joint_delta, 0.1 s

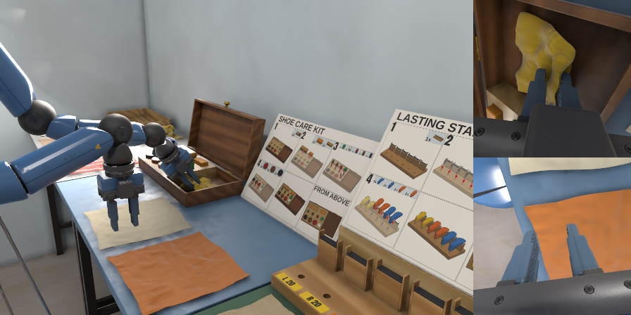R joints -7 -12 120 0 -107 98, 351 -184 100, 0 -1 -100, 100 -1 0, 37. L joints -17 21 62 -13 -50 -69, 664 81 44, 57 0 -82, -82 1 -57, 18. Torso joints 722. Base. Camera 105 -1068 548, 51 80 -31, 84 -54 0

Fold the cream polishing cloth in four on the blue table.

R500500501500500500500 L498487527501486499500 B500500500
